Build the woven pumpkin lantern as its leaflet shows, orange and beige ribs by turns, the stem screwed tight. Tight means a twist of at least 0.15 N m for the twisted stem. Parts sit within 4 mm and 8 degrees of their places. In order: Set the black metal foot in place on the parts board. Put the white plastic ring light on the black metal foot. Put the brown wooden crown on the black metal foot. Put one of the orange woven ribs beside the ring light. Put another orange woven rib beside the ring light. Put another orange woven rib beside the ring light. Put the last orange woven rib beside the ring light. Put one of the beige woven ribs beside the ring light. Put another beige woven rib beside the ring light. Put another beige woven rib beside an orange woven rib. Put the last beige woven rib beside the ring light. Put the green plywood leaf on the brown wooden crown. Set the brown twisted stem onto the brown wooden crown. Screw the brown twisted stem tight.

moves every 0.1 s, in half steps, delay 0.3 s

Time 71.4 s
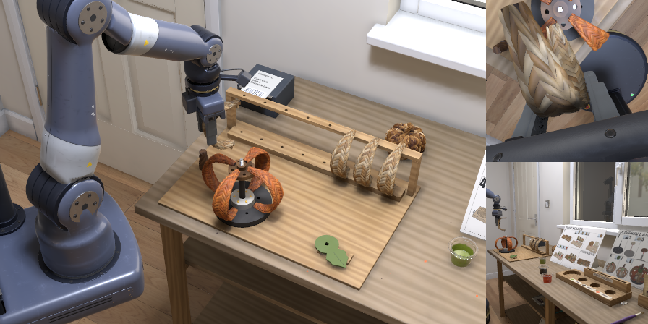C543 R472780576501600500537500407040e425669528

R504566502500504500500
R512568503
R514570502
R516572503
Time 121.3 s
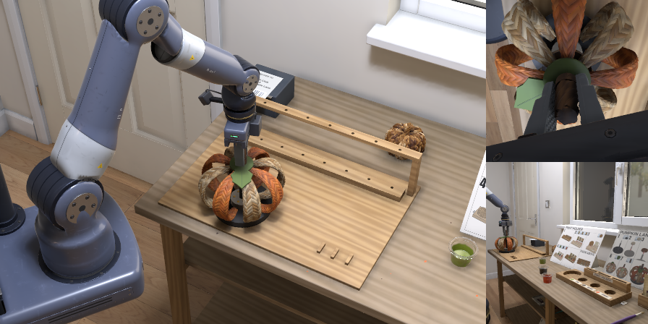C543 R492802582501600500521500598022e449681545

R498500499500608500500
R498500499502608501500
R498500499502610501500
R500500500500610500500
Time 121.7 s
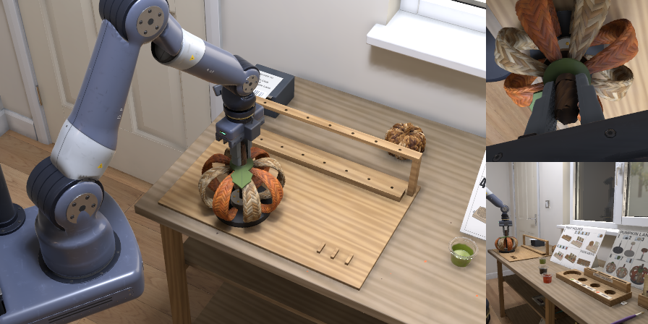C543 R492802582501600500572500569022e449681545

R500500500500612500500
R500500500502608501500
R500500500502610501500
R500500500500610500500
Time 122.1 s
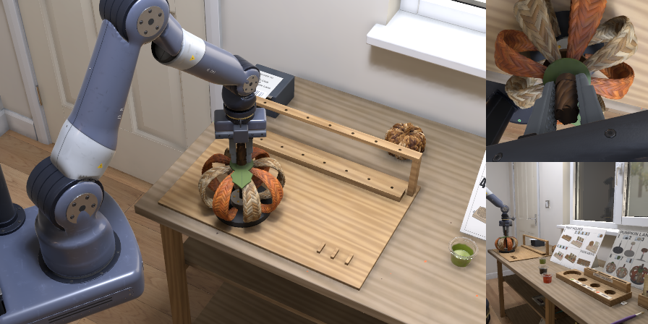C543 R492802582500600500600500493022e449681545

R500500500500610500500
R500500500501610498500
R500500500501612498500
R500500500500612500500
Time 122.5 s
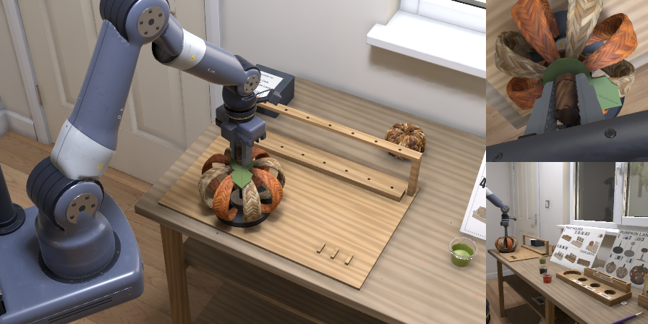C543 R492802582500600500563500422022e449681545

R500500500500610500500
R501500498501608498500
R501500498501608498500
R501500498500608500500
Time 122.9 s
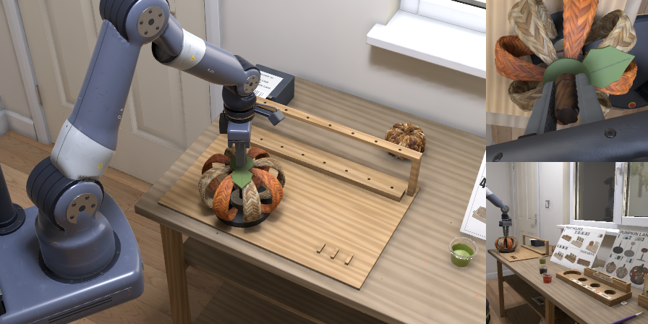C543 R492802582500600500483500401022e449681545

R501500498500608500500
R501500498501610498500
R499500497500612500500
R499500497500608500500
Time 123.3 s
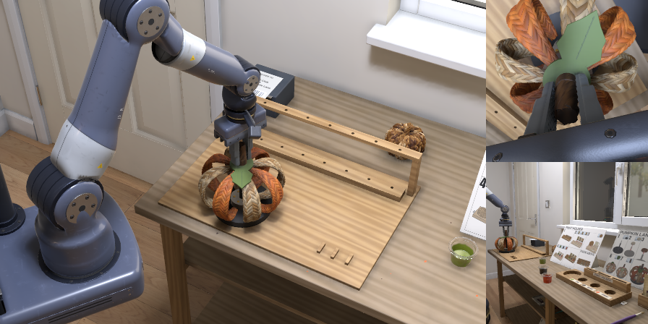C543 R492802582500600500416500446022e449681545

R499500497500592500500
R499500497500568500500
R499500497500538500500
R499500497500514500500
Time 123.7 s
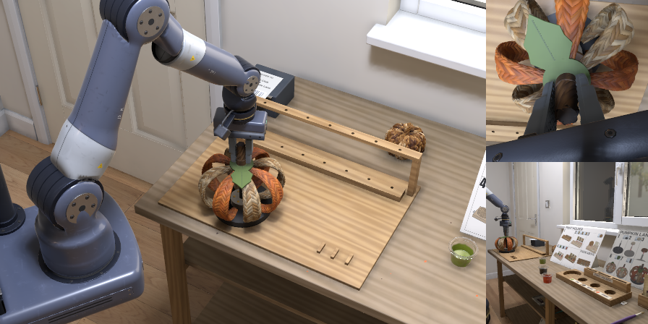C543 R492802582500600501403500526022e449681545

hold
hold
R499500497500498500510
hold
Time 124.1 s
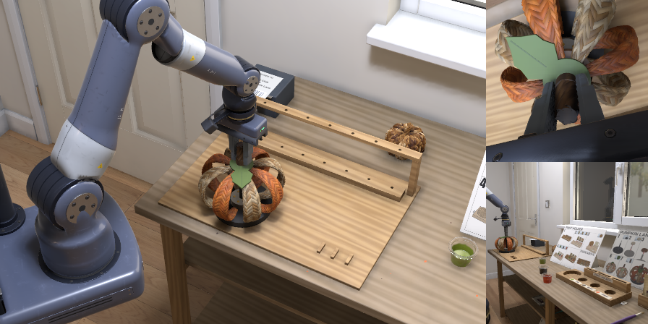C543 R492802582500600501417500556022e449681545

R501500498500500500500
R500498500
R498498499500496500500
R498498499500472500500
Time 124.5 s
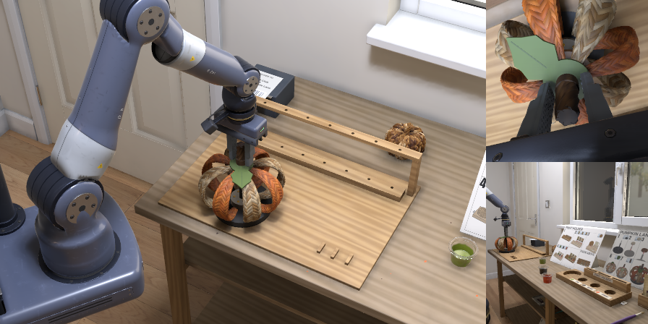C543 R492803582500600500417500555032e449681545

R501498498500444500500
R501500498500418500500
R499500497500400500500
R498498499500392500500
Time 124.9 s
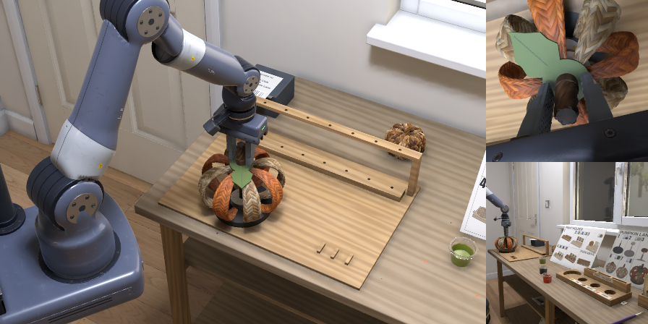C543 R492803582500600500409500542032e449681545

R500498500500392500500
R501498498502392501500
R499500497502388501500
R499500497500390500500
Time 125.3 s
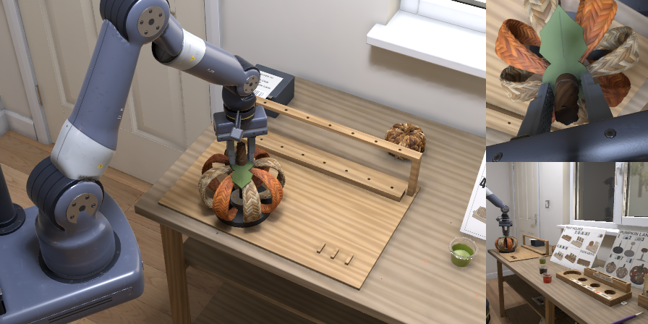C543 R492803582500600500405500469032e449681545

R498498499500390500500
R498498499500390500500
R501498498500390500500
R501500498500392500500
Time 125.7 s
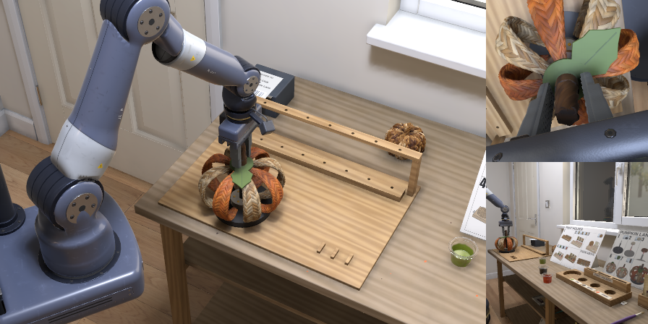C543 R492803582500600500459500409032e449681545

R499500497500392500500
R499498497500390500500
R498498499500388500500
R498500499500390500500
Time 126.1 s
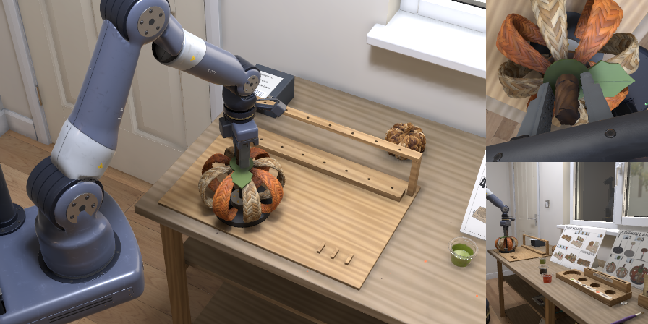C543 R492803582500600500539500408032e449681545

R499500497500392500500
R501498498500390500500
R501498498500392500500
R499498497500390500500
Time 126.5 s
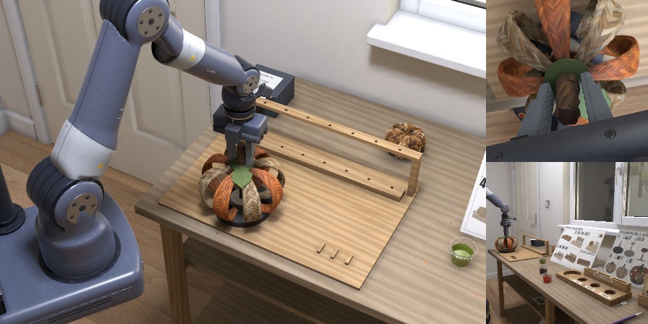C543 R492803582501600500595500468032e449681545

R499500497500392500500
R498500499500390500500
R500500500500390500500
R501498498500392500500
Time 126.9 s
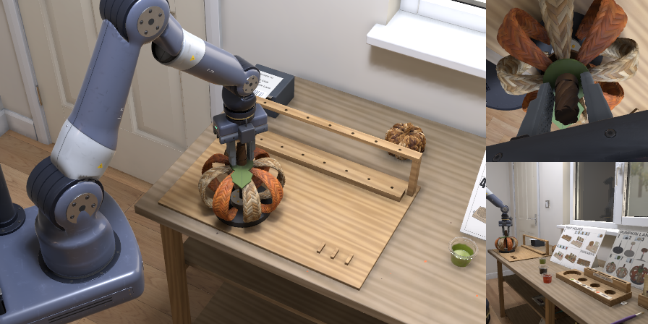C543 R492803582501600500588500548032e449681545

R499498497500394500500
R499498497500408500500
R499498497500430500500
R501498498500462500500
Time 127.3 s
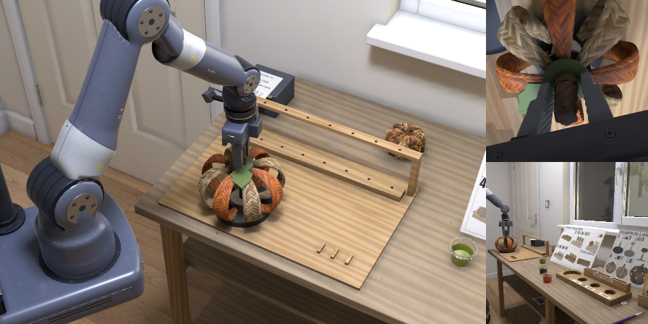C543 R492803582500600500523500597032e449681545

hold
R498500499
hold
hold
